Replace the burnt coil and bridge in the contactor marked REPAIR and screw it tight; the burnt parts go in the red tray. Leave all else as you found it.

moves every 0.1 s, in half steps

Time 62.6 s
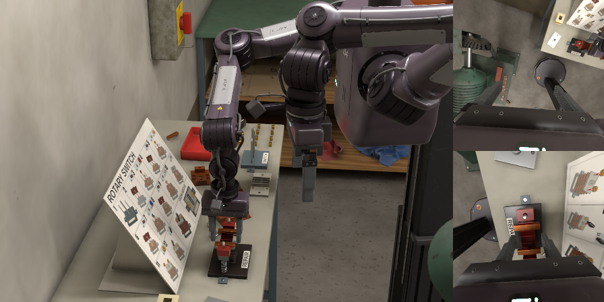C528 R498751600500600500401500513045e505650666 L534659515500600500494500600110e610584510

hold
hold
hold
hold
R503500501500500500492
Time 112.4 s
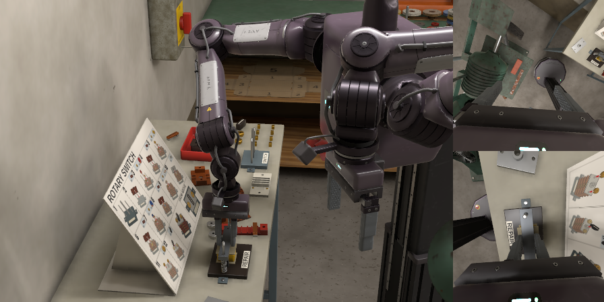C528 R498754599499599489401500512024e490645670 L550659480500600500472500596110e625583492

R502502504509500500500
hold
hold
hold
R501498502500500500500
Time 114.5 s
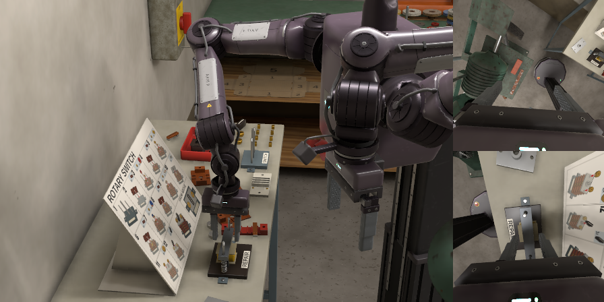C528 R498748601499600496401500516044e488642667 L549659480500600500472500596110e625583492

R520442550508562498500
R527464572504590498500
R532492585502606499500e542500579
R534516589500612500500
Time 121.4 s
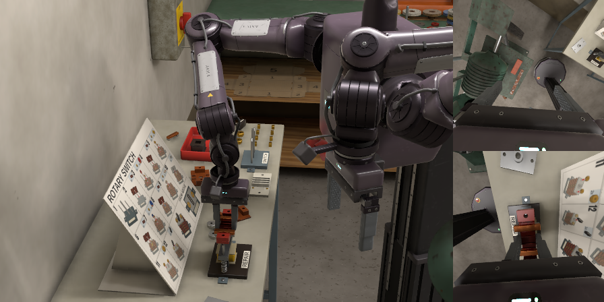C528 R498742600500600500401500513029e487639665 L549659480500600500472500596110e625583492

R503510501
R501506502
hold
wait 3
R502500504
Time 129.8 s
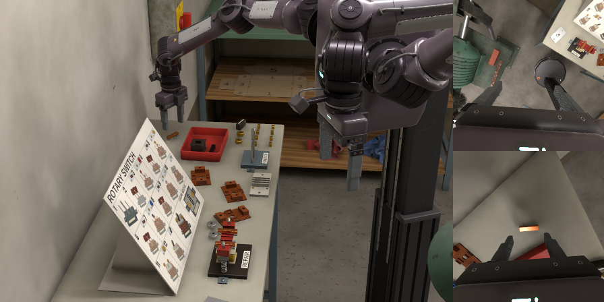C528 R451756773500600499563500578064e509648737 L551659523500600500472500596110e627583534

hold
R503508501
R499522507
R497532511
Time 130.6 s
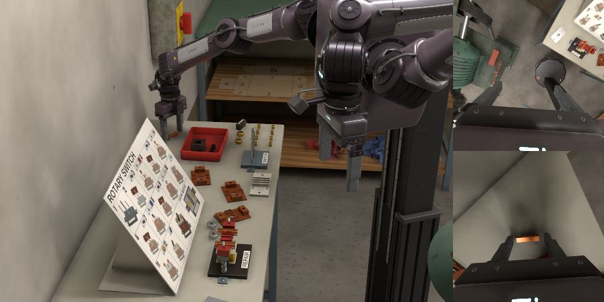C528 R450766775500600499563500578064e506662727 L551659522500600500472500596110e627583534

hold
hold
hold
hold
hold
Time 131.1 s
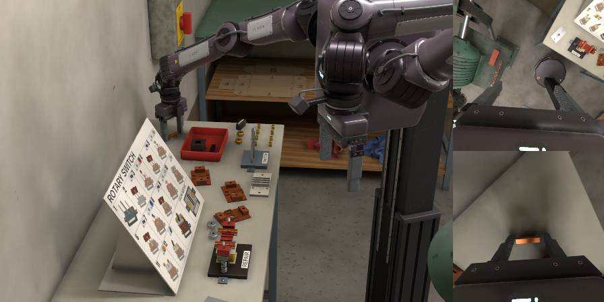C528 R450767775500600500563500578064e506663727 L551659522500600500472500596110e627583534

R503496496
R504494495
hold
hold
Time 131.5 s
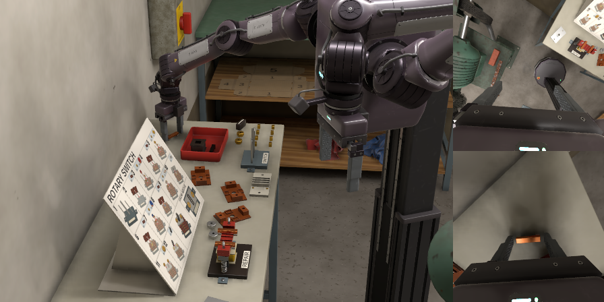C528 R450766775500600500563500578064e506662727 L551659522500600500472500596110e627583534

hold
R504498498500500500482
hold
hold
hold
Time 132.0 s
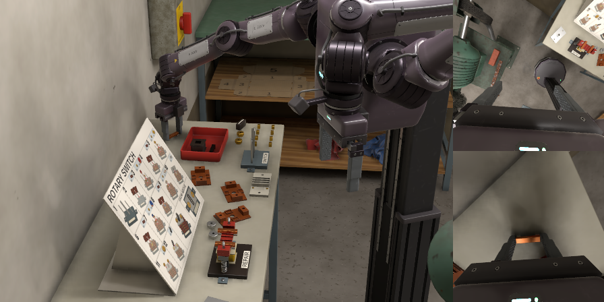C528 R450766775500600500563500578049e506663727 L551659522500600500472500596110e627583534

hold
R504496498500500500495
hold
R504488498
R505478497
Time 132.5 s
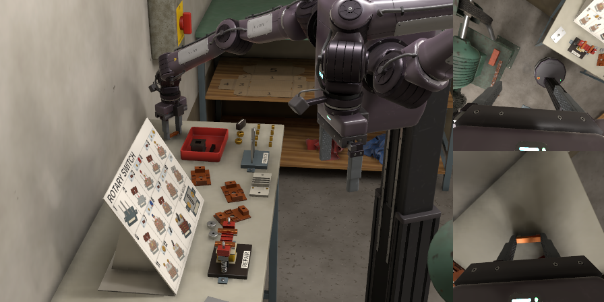C528 R450765775500600499563500578050e506662728 L551659522500600500472500596110e627583534

R513452486501496502500
R522426470500488500500
R533424451500480500500
R543440436500476500500
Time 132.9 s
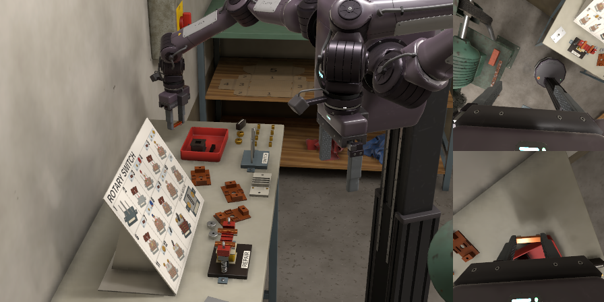C528 R455752767499600500554500584050e514644742 L551659522500600500472500596110e627583534

R545448424500474500500
R548454411499468498500
R552460397499464498500
R553466390499462498500
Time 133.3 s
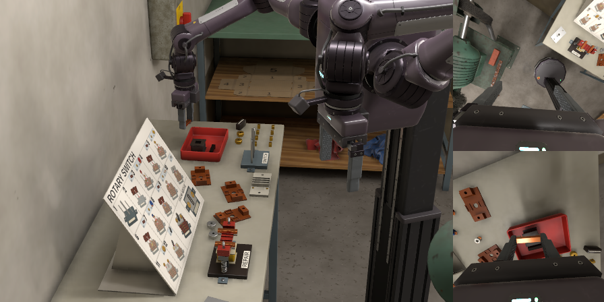C528 R466743747500600501531500595050e530637752 L551659522500600500472500596110e626583534

R552472389499460498500
R549476388497460499500
R545480385498460501500
R543484384500460500500
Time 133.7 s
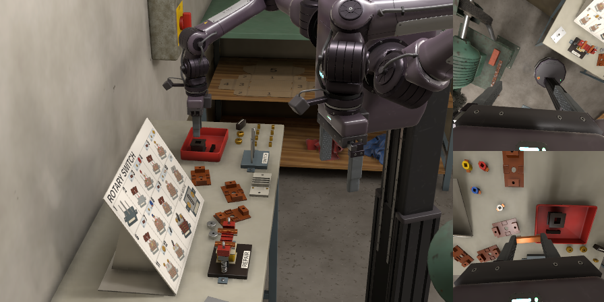C528 R476738723499600500501500600050e535637755 L551659522500600500472500596110e626583534

R542486383499460498500
R537488383499458498500
R534490382500458500500
R532490381500460500500e429498465
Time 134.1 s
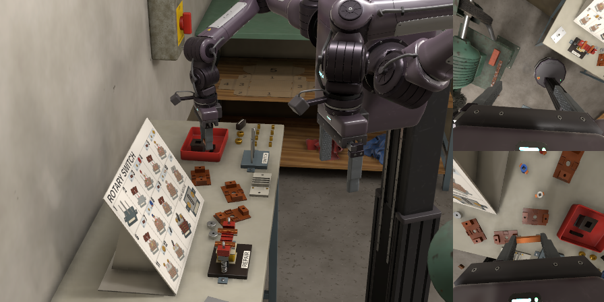C528 R484736697500600500470499595050e527637751 L551659522500600500472500596110e626583534

R530492382499460498500e421498454
R527494381498460501500e416498441
R527496381500460500500
R524496379500458500500
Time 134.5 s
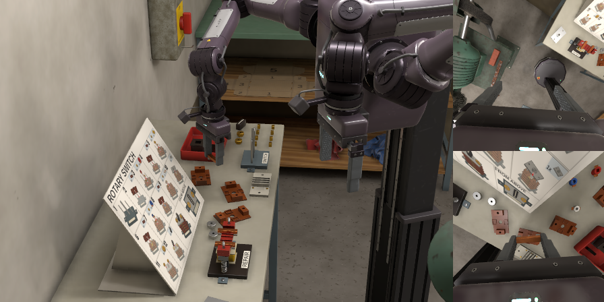C528 R489735670500600501442499581050e508637738 L551659522500600500472500596110e626583534

R522500380499458498500
R520500380497460499500e427504394
R519500379498460501500
R517502380498460501500
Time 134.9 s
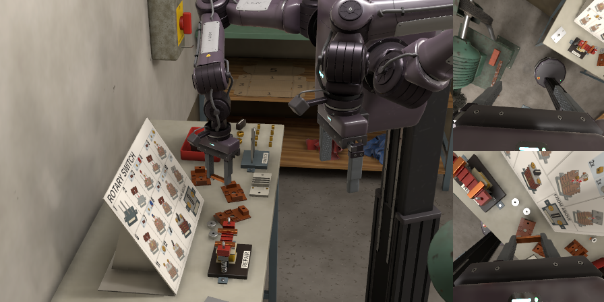C528 R493735643500600500419500559050e492638715 L551659522500600500472500596110e627583534

R518506381500460500500
R516506381500460500500
R516508381498460501500
R515510383498460501500e496506378
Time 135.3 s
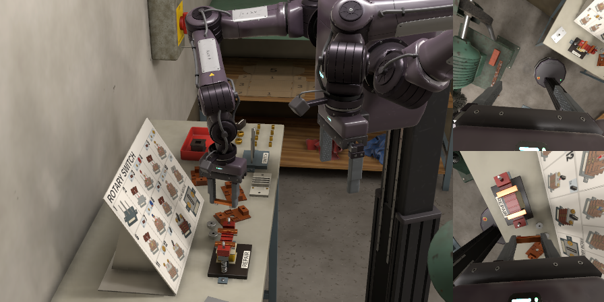C528 R497737617500600500405500532050e486641687 L551659522500600500472500596110e627583534

R513514393498462501500e505504386
R511518415498470501500
R508524443498480501500
R504534478
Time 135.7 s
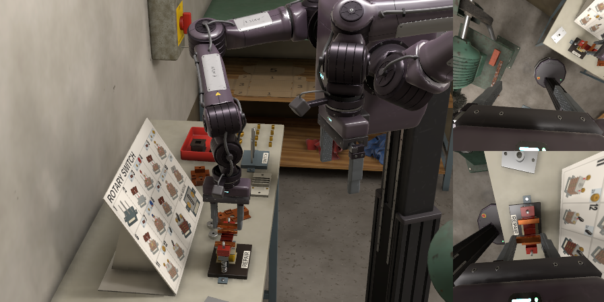C528 R499742599500600500401500512050e488643667 L551659521500600500472500596110e627583534

R501534497
R500520504500500500500
hold
hold
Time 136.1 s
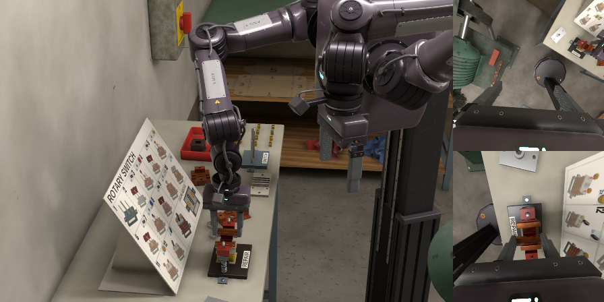C528 R498746600500600500401500512050e488646665 L551659522500600500472500596110e627583534

hold
hold
R500498504
R499498507
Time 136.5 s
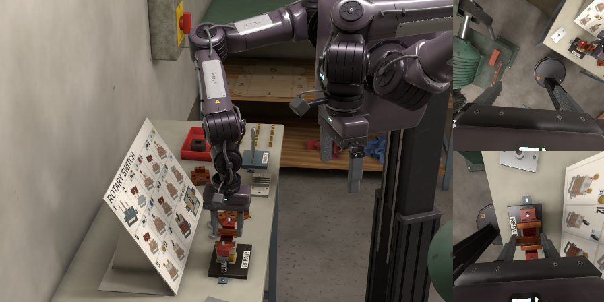C528 R498746600500600500401500512050e488646665 L551659522500600500472500596110e627583534

hold
hold
hold
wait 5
R502500504
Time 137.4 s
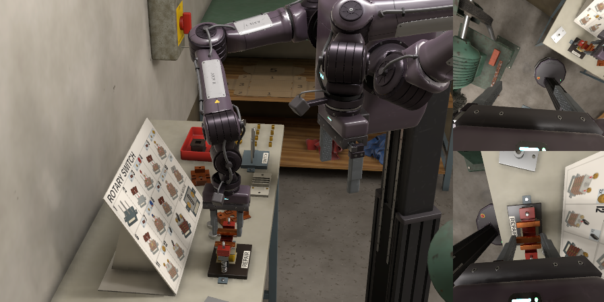C528 R498746600500600500401500512050e488646666 L551659522500600500472500596110e627583534

R499502503
R496504502
R498506501
R501508502
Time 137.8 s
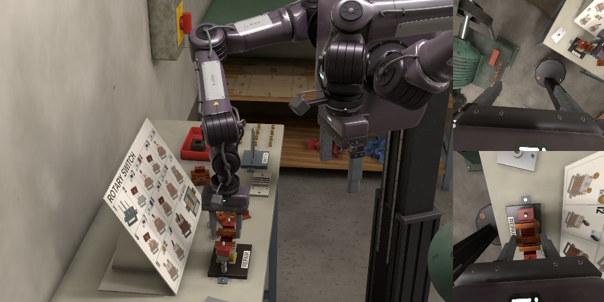C528 R498748600500600500401500512050e488646666 L551659522500600500472500596110e627583534

R502508504
R502504504
R502502504
R502502504
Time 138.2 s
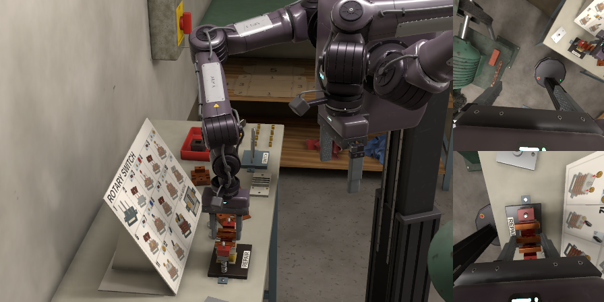C528 R498749600500600500401500512050e488647665 L551659522500600500472500596110e627583534

R501504502
R501506502
R502506504 L502498504
hold
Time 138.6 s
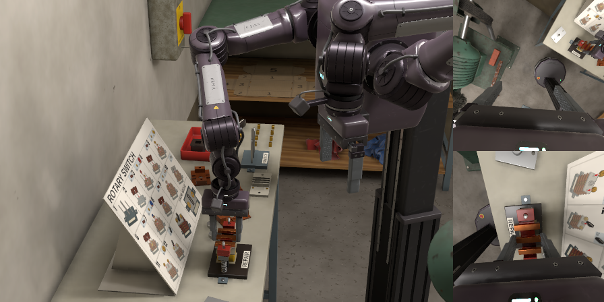C528 R498750600500600500401500512050e489648665 L551659522500600500472500596110e627583534

hold
R501500502500500500520
hold
hold
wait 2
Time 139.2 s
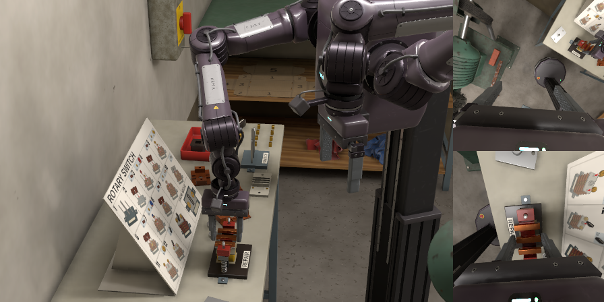C528 R498750600500600500401500512061e489648665 L551659522500600500472500596110e627583534

hold
hold
hold
R502490504
R502476504
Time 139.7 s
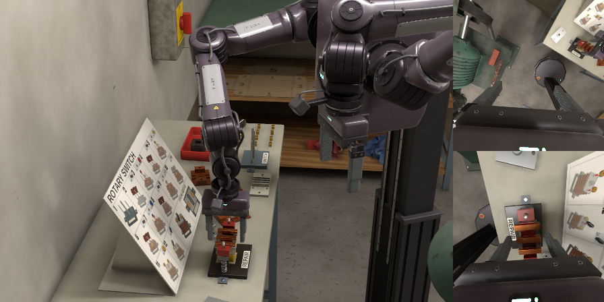C528 R498750600500600500401500512070e489647665 L551659522500600500472500596110e627583534

R503462514
R509454534
R514462565
R515476596
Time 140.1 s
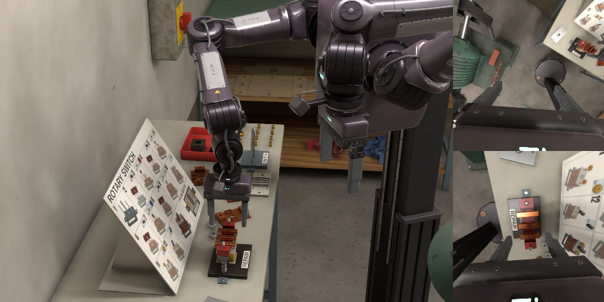C528 R499741607500600500401500512070e486643674 L551659521500600500472500596110e627583534

R516490614
R514500620
R512506620
R510510617e521490607
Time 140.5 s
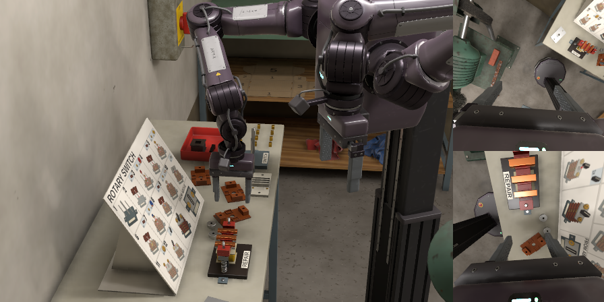C528 R502741633500600500401500512070e487641698 L551659522500600500472500596110e627583534

R512514616e531490608
R514518615e542498609
R521520616e555500607
R527522615e566500607
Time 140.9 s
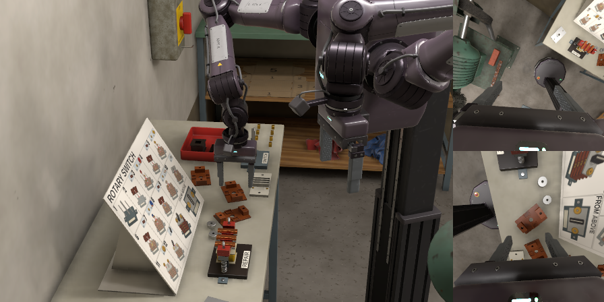C528 R505745658500600500401500512070e496640722 L551659522500600500472500596110e627583534

R533524609e583510608
R545526605e604522605
R554530601e611514593
R560532591500500500500e611502577
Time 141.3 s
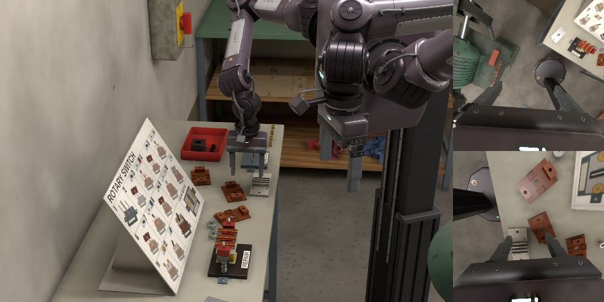C528 R514751681500600500401500512070e518642745 L551659522500600500472500596110e627583534

R554530571
R541524546
R524516524
R509508509
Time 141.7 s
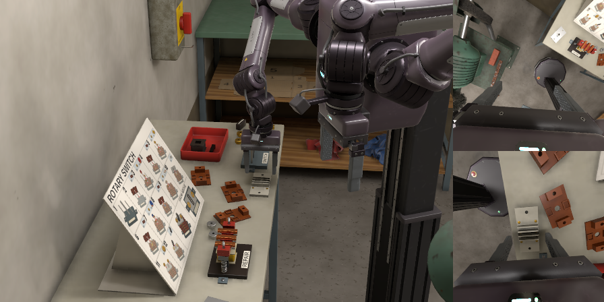C528 R523756692500600500401500512070e531641753 L551659522500600500472500596110e626583534

R504504503
R503500501
hold
hold
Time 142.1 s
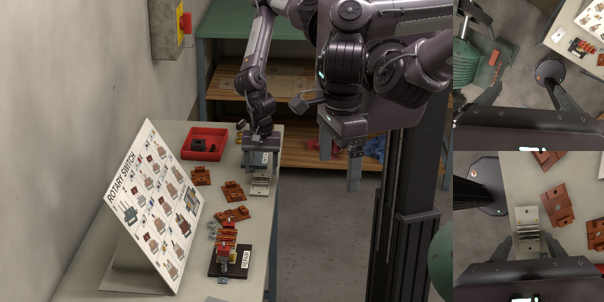C528 R523757693500600500401500512070e532641753 L551659522500600500472500596110e626583534

hold
hold
hold
R501500497
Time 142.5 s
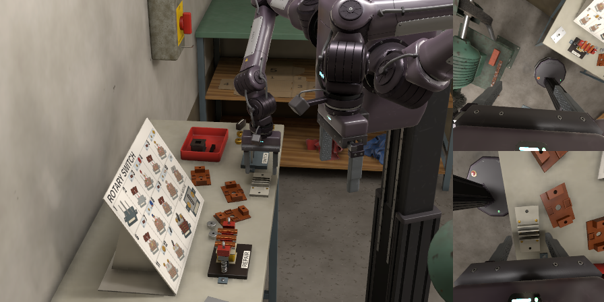C528 R523756693500600500401500512070e532641753 L551659522500600500472500596110e626583534

hold
R502500499
hold
hold
R501518502
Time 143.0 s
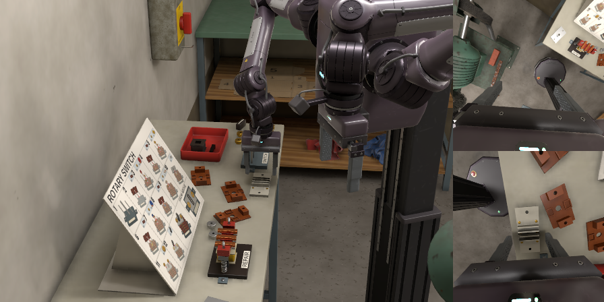C528 R523757692500600500401500512070e531641753 L551659522500600500472500596110e626583534

R502538504500502500500
R502548504
R501544502
R500526500
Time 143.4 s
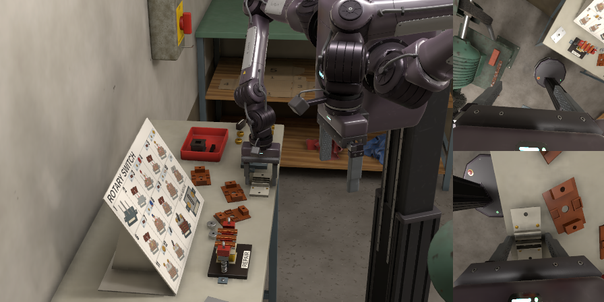C528 R523767693500600500401500513070e526645750 L551659522500600500472500596110e626583534

hold
R504500500
hold
R503498501500500500482
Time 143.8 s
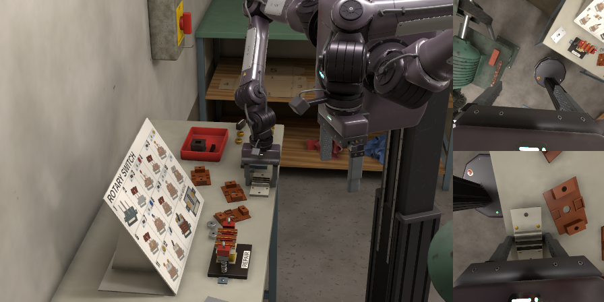C528 R523767693500600500401500513070e525646749 L551659522500600500472500596110e626583534

hold
hold
hold
hold
R502500499500500500493
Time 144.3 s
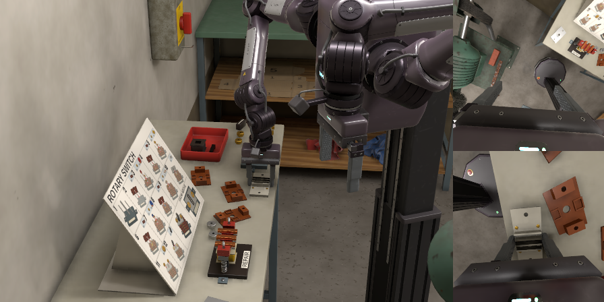C528 R523767693500600500401500513056e525645749 L551659522500600500472500596110e626583534

R502498499
R501492502
R499480498
R491454487
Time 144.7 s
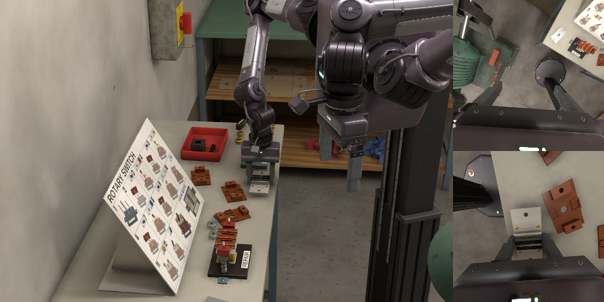C528 R523764692501600500401501513055e526645750 L551659522500600500472500596110e626583534

R477430474
R461426453
R447434431
R444444412
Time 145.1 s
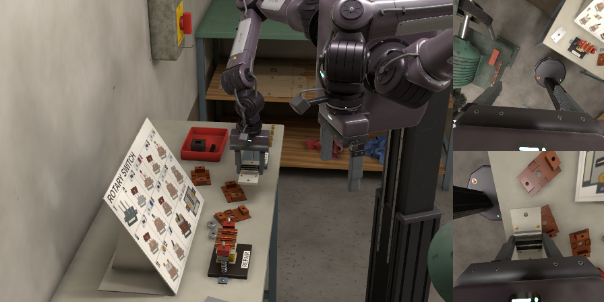C528 R513749680500600500401500513055e521643747 L551659522500600500472500596110e626583534

R450454402
R461462396
R471468391
R480472386
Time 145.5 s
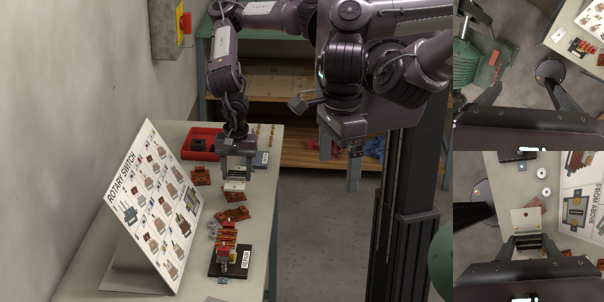C528 R504741657501600500401501513055e501646728 L551659522500600500472500596110e626583534

R486476385e426480379
R489480386e437466370
R491484385e454464371
R494488383498498501500e471476373
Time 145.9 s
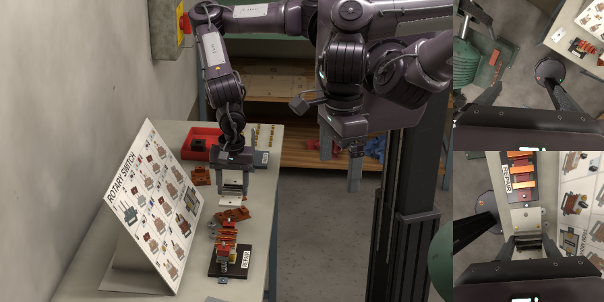C528 R502737631500600500401500513055e487641700 L551659522500600500472500596110e627583534

R492490384e485490379
R491496385
R487500391
R488506414
